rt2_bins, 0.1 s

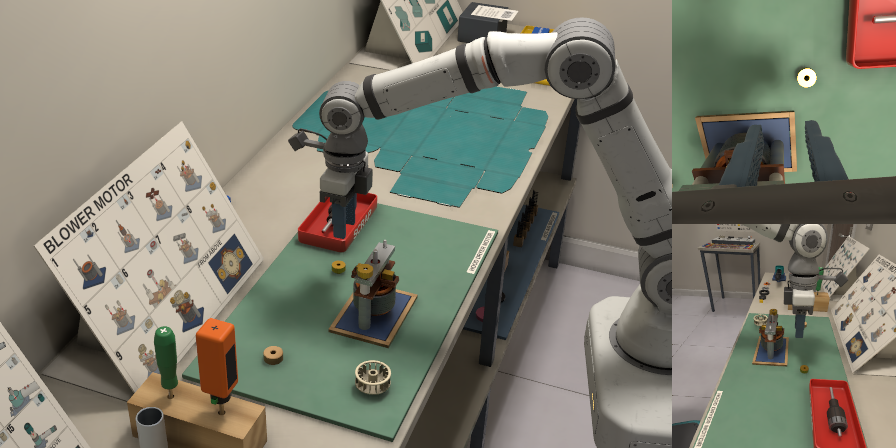R 611 -39 140, 0 0 -100, -22 -97 0, 36. Camera 421 1345 1067, 12 -82 -55, -99 -14 0

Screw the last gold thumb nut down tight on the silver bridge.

0 130 122 121 128 128 168 173
